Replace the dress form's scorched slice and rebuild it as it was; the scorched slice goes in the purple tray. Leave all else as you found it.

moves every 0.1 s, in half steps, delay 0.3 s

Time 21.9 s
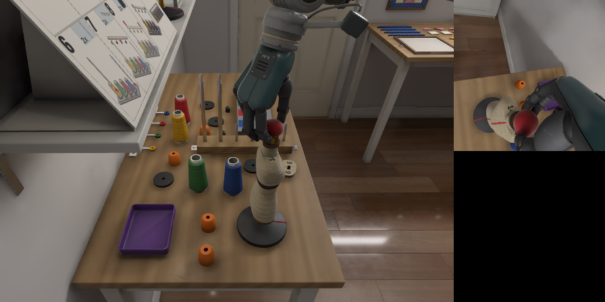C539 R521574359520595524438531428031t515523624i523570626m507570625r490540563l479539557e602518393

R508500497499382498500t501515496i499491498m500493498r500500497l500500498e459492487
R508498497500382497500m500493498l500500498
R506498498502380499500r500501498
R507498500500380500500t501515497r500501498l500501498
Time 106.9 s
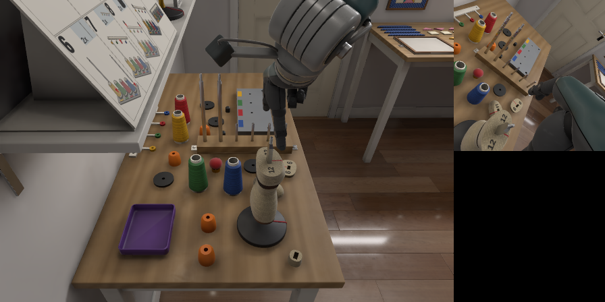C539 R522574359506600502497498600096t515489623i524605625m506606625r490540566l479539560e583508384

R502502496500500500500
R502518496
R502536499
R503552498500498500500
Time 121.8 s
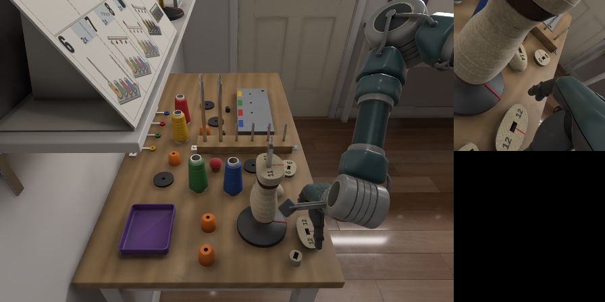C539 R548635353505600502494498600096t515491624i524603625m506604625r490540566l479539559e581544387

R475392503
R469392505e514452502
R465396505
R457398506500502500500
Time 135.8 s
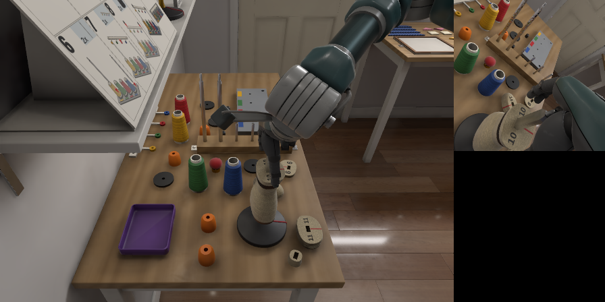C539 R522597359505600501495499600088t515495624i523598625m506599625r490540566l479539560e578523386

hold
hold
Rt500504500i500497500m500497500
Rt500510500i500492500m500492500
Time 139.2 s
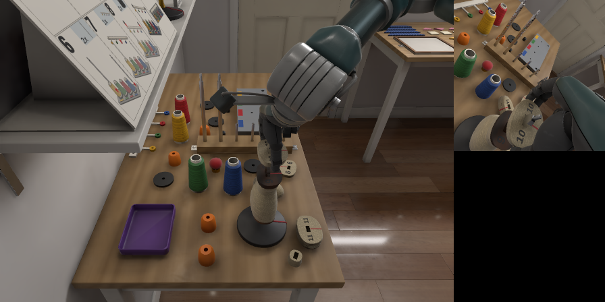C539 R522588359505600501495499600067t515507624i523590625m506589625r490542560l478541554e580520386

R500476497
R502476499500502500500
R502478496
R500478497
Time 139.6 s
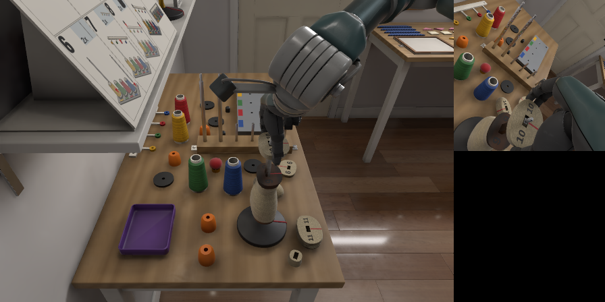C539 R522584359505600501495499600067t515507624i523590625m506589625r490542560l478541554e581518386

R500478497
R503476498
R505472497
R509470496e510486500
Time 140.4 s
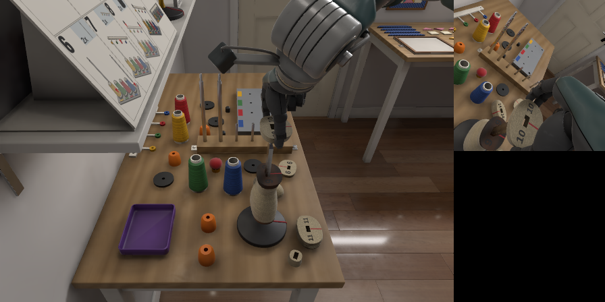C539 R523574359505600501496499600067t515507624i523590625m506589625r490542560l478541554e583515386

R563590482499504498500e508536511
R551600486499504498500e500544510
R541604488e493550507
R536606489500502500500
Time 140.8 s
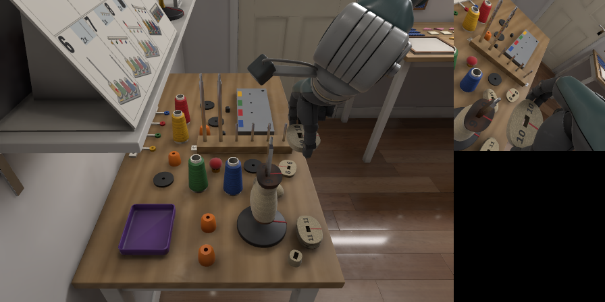C539 R536580356505600501499499600067t515507624i523590625m506589625r490542560l478541554e588515388

R529606492
R521608492
R515608494
R511606495
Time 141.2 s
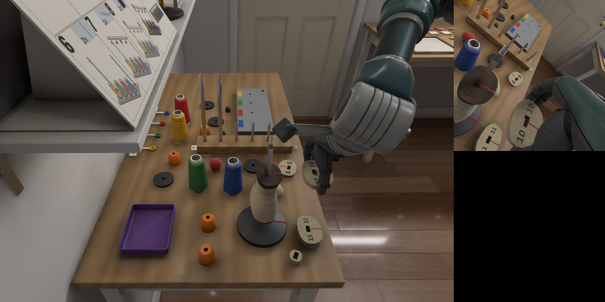C539 R545601354505600501501499600067t515507624i523590625m506589625r490542560l478541554e586524389

R508588497
R503566498e499554498
R502536499e506536501
Re507514503
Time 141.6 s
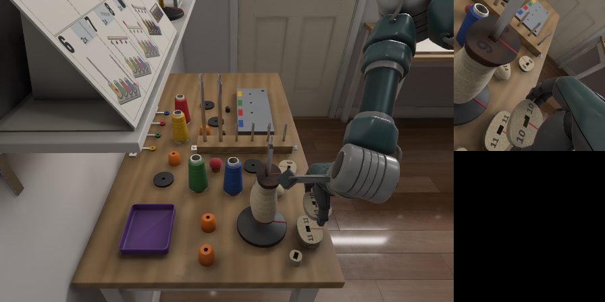C539 R548623353505600501502499600067t515507624i523590625m506589625r490542560l478541554e580534387

hold
hold
R500510497500502500500
R500524497
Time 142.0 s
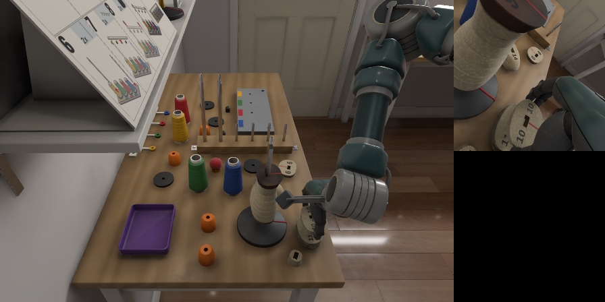C539 R548633353505600501502499600067t515507624i523590625m506589625r490542560l478541554e578541387

R502530499500502500500
R502528499500502500500
R500516497
R500506497
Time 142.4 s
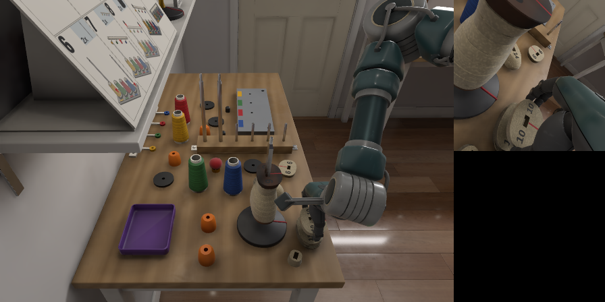C539 R548635353505600501503499600067t515507624i523590625m506589625r490542560l478541554e578543386

hold
hold
Rt500504500i500497500
Rt500501500i500499500m500499500
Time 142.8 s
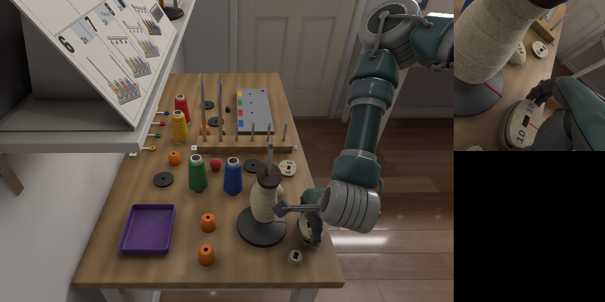C539 R548639353505600500504499600067t515507624i523590625m506589625r490542560l478541554e576545385

Rt500499500i500501500m500501500
Rt500499500i500502500m500502500
Rt500498500i500502500m500503500
Rt500497500i500503500m500503500
Rt500493500i500505500m500505500r500500501l500500501
Rr500499503l501499503
Ri500502500r500499505l501498503
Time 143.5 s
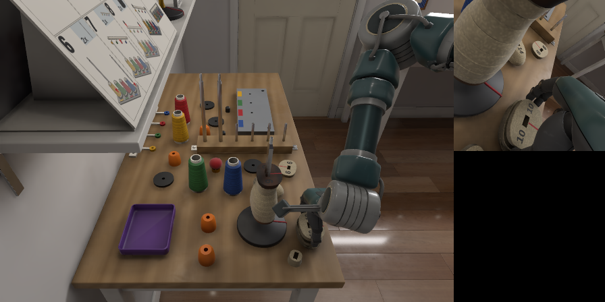C539 R548639353505600500504499600071t515505624i523591625m506591625r490542560l478541554e576545385

Rr500498503l501498503
Rr500500502l500499502
Rr500500502l500500502
R500494497
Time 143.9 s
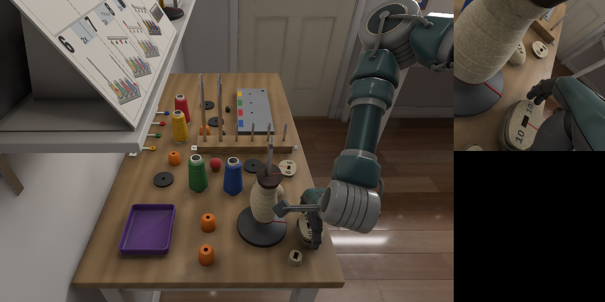C539 R548639353505600500504499600082t515498624i524596625m506595625r490541564l479539557e576545385

R500472497
R499446498
R491418501501500504500
R481400504500500507500
R472392502500498510500
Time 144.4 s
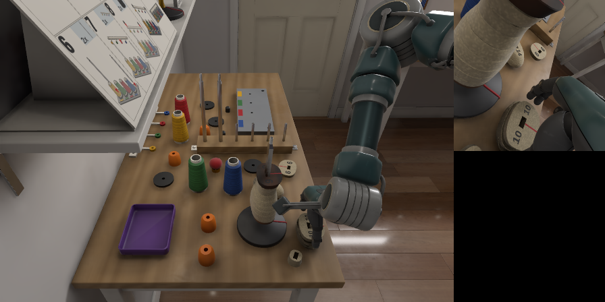C539 R548635353505600501503499600082t515498624i523596625m506595625r490540566l479539559e577544386

R468394503501496512500
R465394505502496513500
R461396508502496513500e531462510
R460396509500496514500e529460506
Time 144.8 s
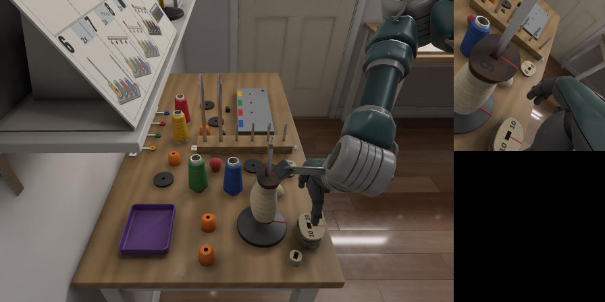C539 R543615354500600500502500600082t515498624i523596625m506595625r490540566l479539559e584536389

R455398510502496516500
R451402510501496519500
R446410511501496519500
R452426512500496517500
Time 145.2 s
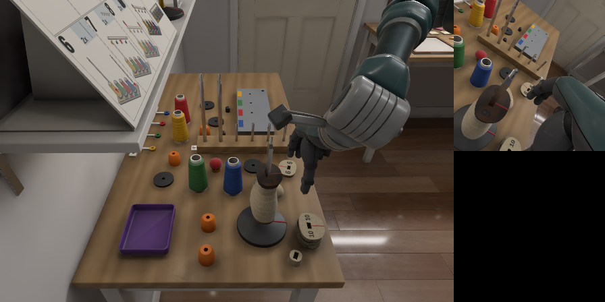C539 R535594356490599501500499600082t515498624i523596625m506595625r490540566l479539559e590528391

R461446508500496514500
R481470504
R493488500501498504500
R500498497
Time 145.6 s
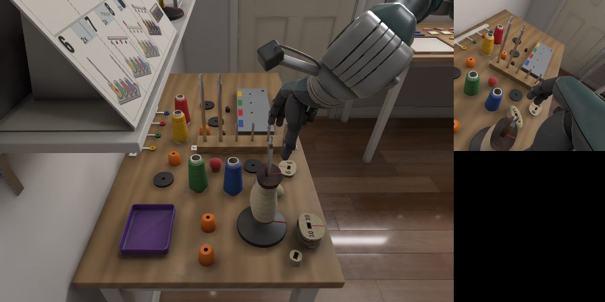C539 R524577358478598500497499600082t515498624i524596625m506595625r490540566l479539559e592523391

hold
hold
hold
R503522498
R503544498
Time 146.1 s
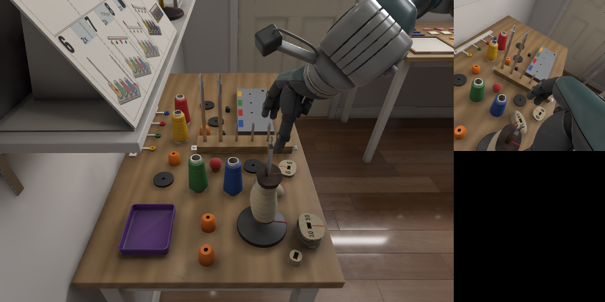C539 R522575359475597500496499600082t515498624i524596625m506595625r490540566l479539559e593522391

R503560498
R500564497e494516502
R502570496e490516500
R502568496e491518501
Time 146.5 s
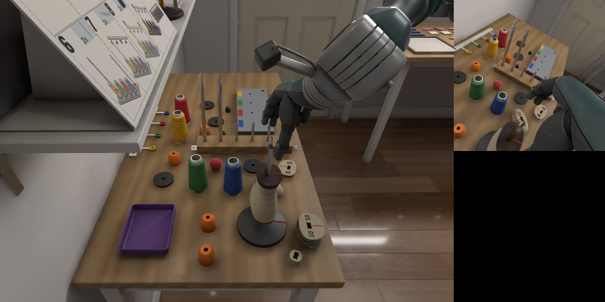C539 R523581359475597500496499600082t515498624i524596625m506595625r490540566l479539559e593524391

R503566498e490522500
R503560498e490518500
R503548498
R503534498
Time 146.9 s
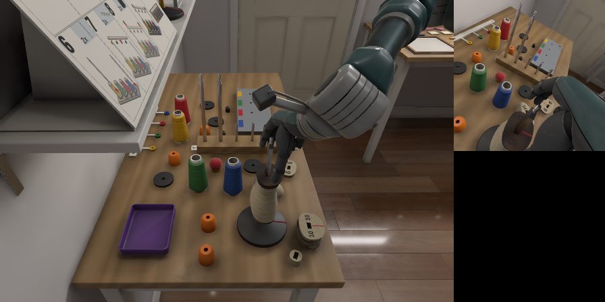C539 R522595359475597500496499600082t515498624i523596625m506595625r490540566l479539559e590527391

R502518499
hold
hold
hold
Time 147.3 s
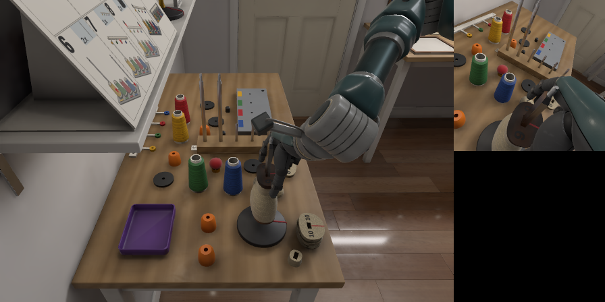C539 R523604359475597500496499600082t515498624i523596625m506595625r490540566l479539559e587530390

hold
Rt500504500i500496500m500497500
Rt500509500i500490500m500492500
Rt500502501i500498501m500499500
Rt500507501i500496501m500497500r500500498l500500499
Rt500504500i500495500m500496500r499500500l500500501
Rt500501500i500498500m500495500
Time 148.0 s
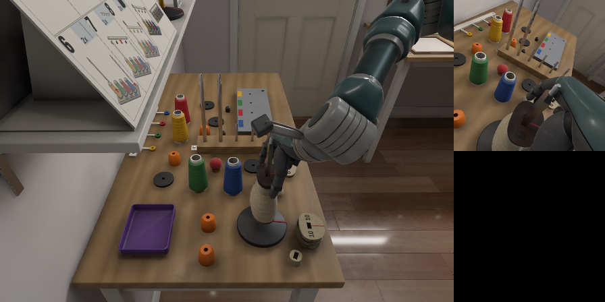C539 R522604359475597500496499600075t515502624i523592625m506592625r490540566l479539559e587531390

Rt500501499i500498499m500495500r500500501l500500501
Rt500502500i500502500
Rt500502500
Ri500498500m500498500
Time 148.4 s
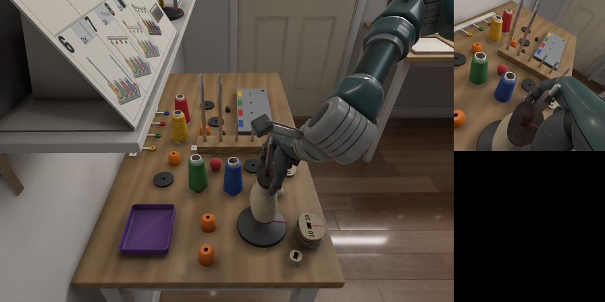C539 R522604359475597500496499600065t515507625i523587626m506587625r490540566l478539560e587531390

Rt500505500i500494500m500496500r500500498l501500498
Ri500495500r500500497
Rm500497499l501500497
Rt500506500i500496500m500497499r500500497
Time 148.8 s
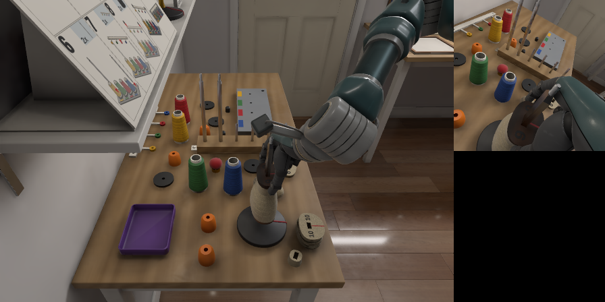C539 R522604359475597500496499600063t515508625i524587626m506585626r490540566l478539560e587531390

Rr500500497l500500497
Rr500500497
Rt501505500r500500497l500500498
R502498496
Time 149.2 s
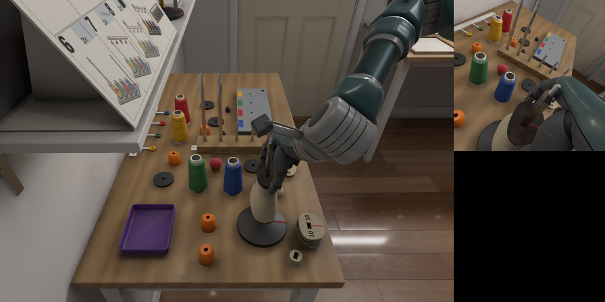C539 R522604359475597500496499600061t515509625i524586626m506583625r490540562l479539557e587531390

R502490496r500501498l500501499
R502480496
R500474497
R500474497
R502474496r499501500l500501499
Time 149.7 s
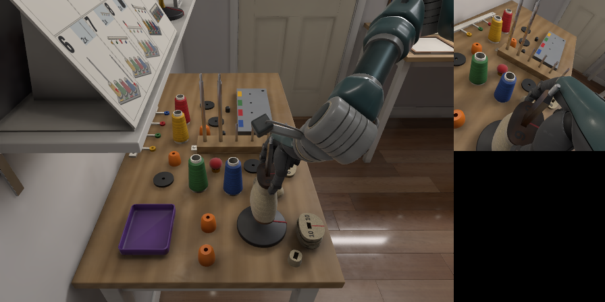C539 R522604359475597500496499600061t515509625i524586625m506584625r490540559l479539554e587530390

R502474496
R502474496
R500474497
R500474497
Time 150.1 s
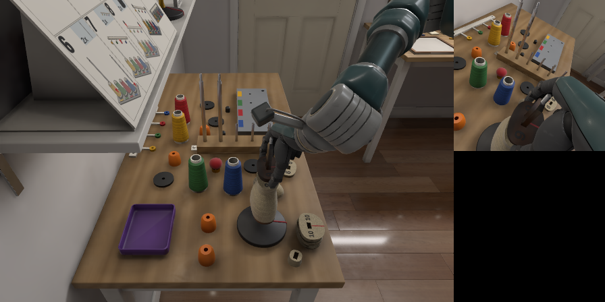C539 R522599359475597500496499600061t515509625i524586625m506584625r490541558l478540553e589529391

R500474497
R502474496
R502474496
R500474497
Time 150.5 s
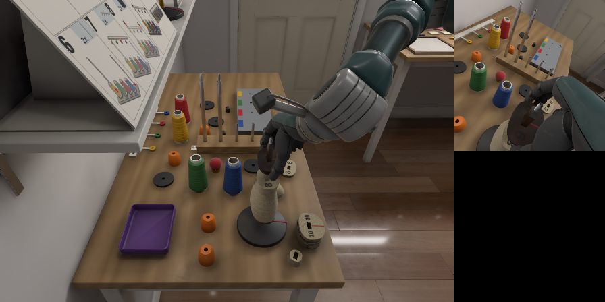C539 R522594359475597500496499600061t515509625i524586625m506584625r490542558l478541553e590528391

R500474497
R500474497
R502474496
R500476497
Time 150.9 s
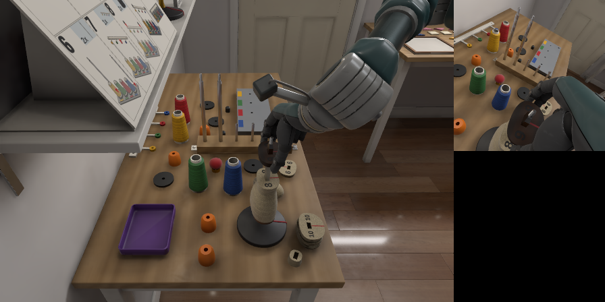C539 R522589359475597500496499600061t515509625i524586625m506584625r490542558l478541553e591526391

R500476497
R500474497
R502474496
R502474499
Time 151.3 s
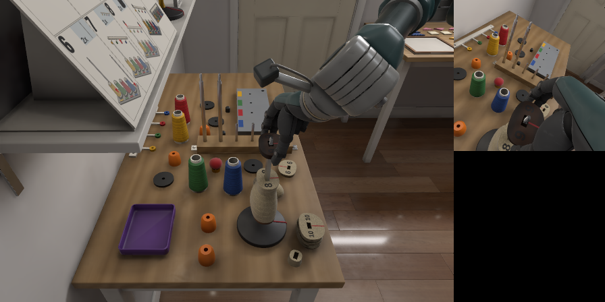C539 R522584359475597500496499600061t515509625i524586625m506584625r490542558l478541553e592525391

R502474499e507490500
R500472497e508486501
R500468493
R491462470500504500500
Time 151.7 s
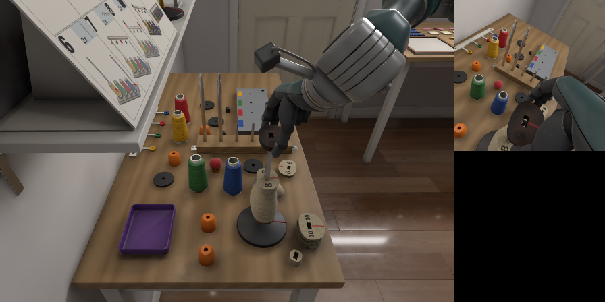C539 R522579359475597500496499600061t515509625i524585626m506583625r490542558l478541553e592524391

R481464445500510500500
R465488419500514500500e408454453
R456522413500514500500
R454556425501512502500
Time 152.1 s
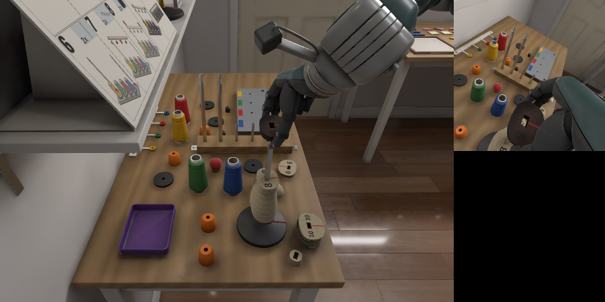C539 R522573357475597500497499600061t515509625i524585625m506583625r490542558l478541553e591520390

R458580441500508500500
R462594460500504500500
R464600474
R467604484
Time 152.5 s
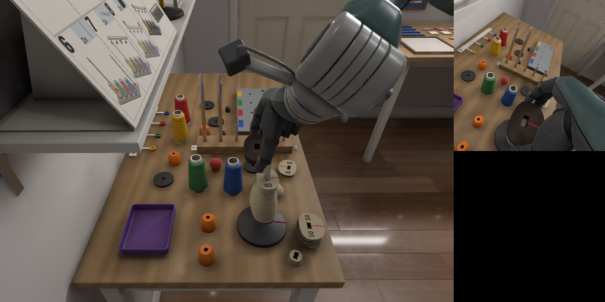C539 R513576341475597503506499600061t515509625i524585625m506583625r490542558l478541553e571515379

R468604489
R463602497
R457600501
R448594510
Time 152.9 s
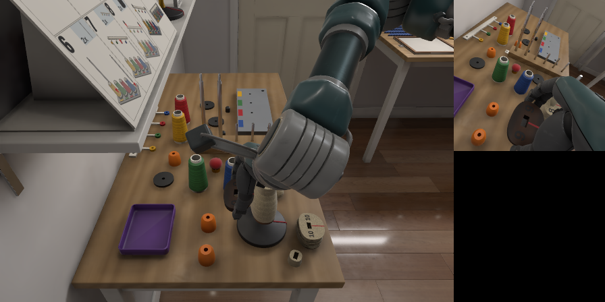C539 R505596335476597503508499600061t515509625i524585626m506583625r490542558l478541553e558524372

R438586517
R426570527
R418554536501498502500
R410532549
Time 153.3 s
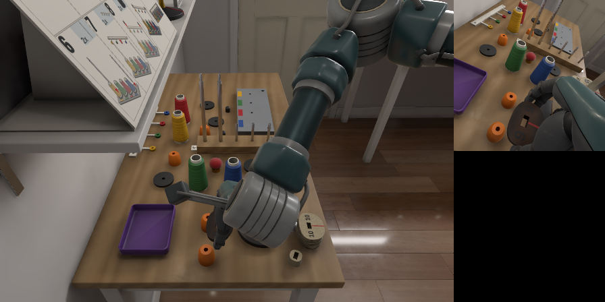C539 R496617336476597503508499600061t515509625i524585626m506583625r490542558l478541553e552536366

R406516554501500502500
R404504558
R409504555
R431514541501500502500
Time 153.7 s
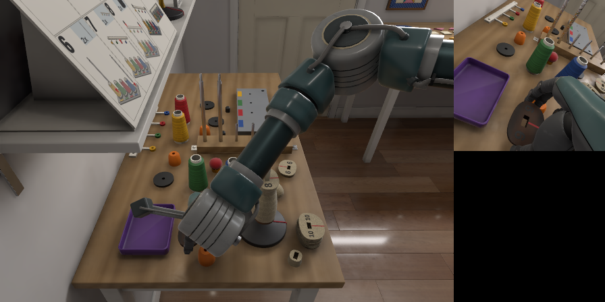C539 R480630343476597503508499600061t515509625i524585626m506583625r490542558l478541553e547544359

R458524524t499505500i499497500
R483518510
R495506503
hold
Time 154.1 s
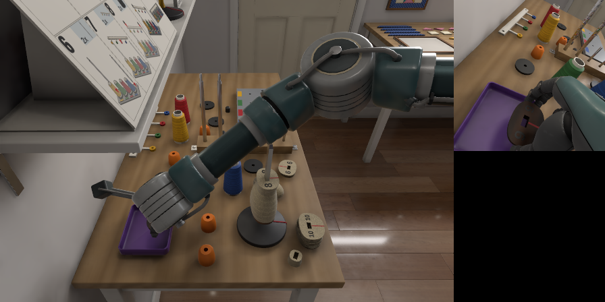C539 R462633353476597503508499600061t515509625i524585626m506583625r490542558l478541553e542549350

hold
R498510497
R495524496
R494534495
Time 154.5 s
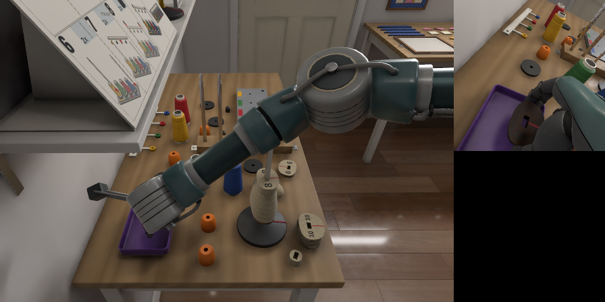C539 R459636355475597503508499600061t514508625i523585625m506583625r490542558l478541553e541552347

R495528496
R498516497
hold
hold
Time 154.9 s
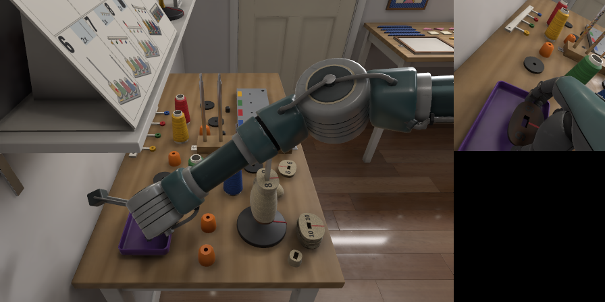C539 R458639355475597503508499600061t514508625i523585625m506583625r490542558l478541553e541556344

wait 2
R503500498
R503504498t501505500
R503508498
R502508499
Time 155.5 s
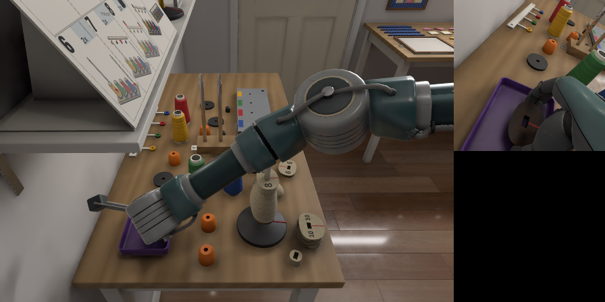C539 R457643355475597503509499600061t514508625i523585625m506583625r490542558l478541553e540558342

R502508499
R503498498
hold
hold
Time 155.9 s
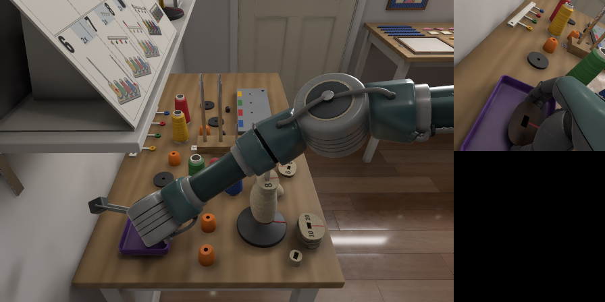C539 R457644355475597503509499600061t515508625i523585625m506583625r490542558l478541553e540559341

hold
hold
hold
hold
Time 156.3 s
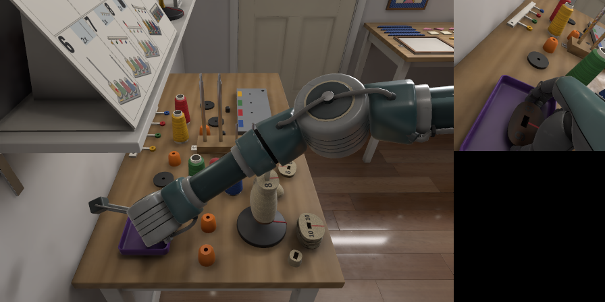C539 R457644355475597503509499600061t515508625i523585625m506583625r490542558l478541553e540559341

R502496499
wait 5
R503496498
hold
hold
R503498498
hold
Rt500504500m500499500
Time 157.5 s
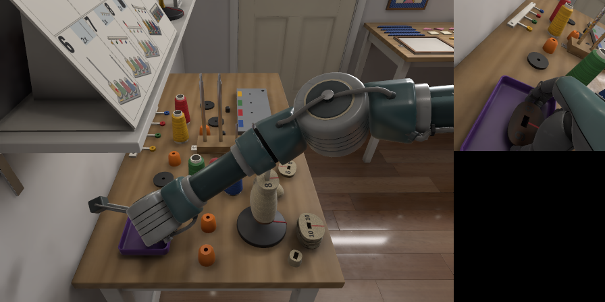C539 R457644355475597503509499600061t515508625i523585625m506583625r490542558l478541553e540559341

Rt500501500i500499500
Rt500499500i500501500m500501500
Rt500499500i500502500
Rt500498500i500502500m500502500
Rt500497500i500503500m500503500
Rt500494500i500506500m500508500r500500501l500500501
Rt500493500i500506500m500509500r500499504l500500502
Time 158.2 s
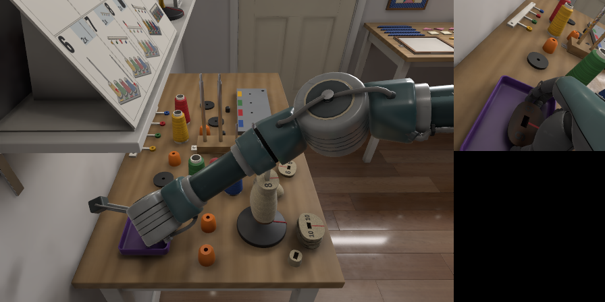C539 R457644355475597503509499600063t515507625i523586625m506584625r490542558l478541553e540559341

Rt500496500r500499505l501498505
Rt500498500i500502500r500499505
Rr500499503
Rr500500502l500500502
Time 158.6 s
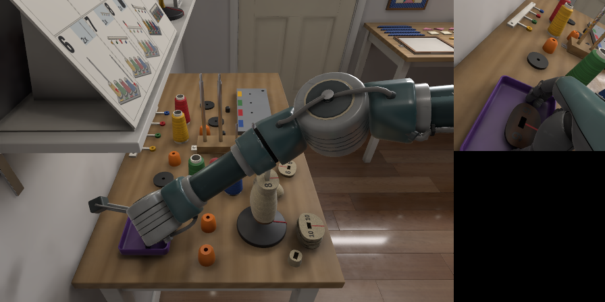C539 R457644355475597503509499600075t515501625i524592626m506591625r490542560l478541554e540559341

R503494498r500500502
R503474498
R507450495
R525438483500502500500
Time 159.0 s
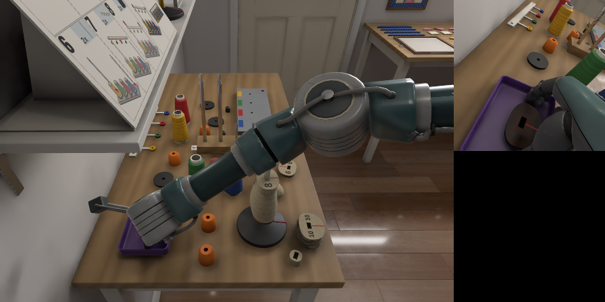C539 R457644355475597503509499600080t515499625i524594626m506594625r490540565l479539558e540559341

R547440467500506500500
R570456450500508500500
R585470440500510500500
R593480437499512498500
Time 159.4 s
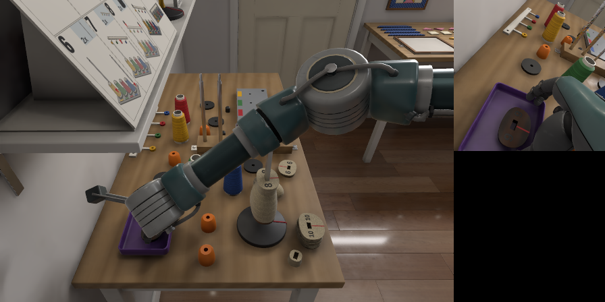C539 R460634353475597503509499600080t515499625i524594626m506594625r490540566l478539559e541552347

R592480440499514498500
R593480441499516498500
R594478443499516498500
R597478446499520498500
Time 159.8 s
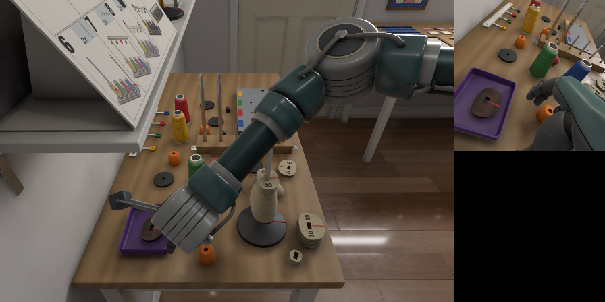C539 R477628342475597505517499599080t515499625i524594626m506594625r490540566l478539559e544545355

R599478452498522497500
R600476458499526496500e506496508
R603474466499530496500e502472506
R604472481497538495500e501454504
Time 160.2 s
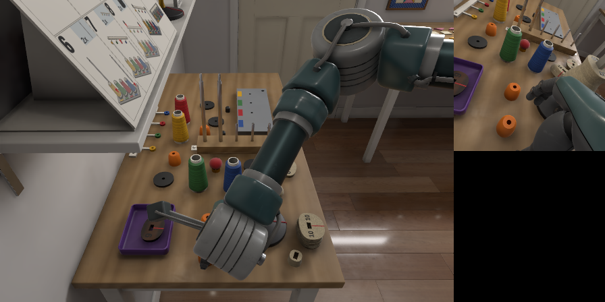C539 R496623332476597508529499596080t515499625i524594626m506594625r490540566l478539559e547542359

R604470495495546493500e511460519
R602470513495552493500
R600472527494556492500
R596474542494560492500
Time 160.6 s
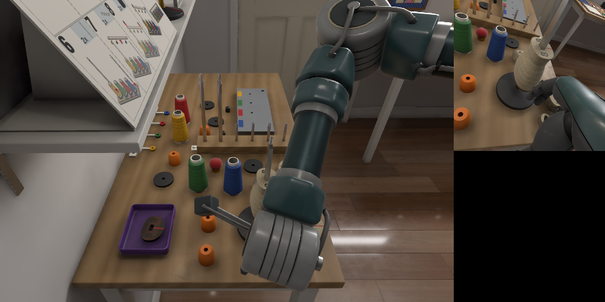C539 R517618327481597511549499587080t515499625i524594626m506594625r490540566l478539559e548538361

R591474553493564493500
R585478565490566493500
R578480572488566494500
R571484580489566495500
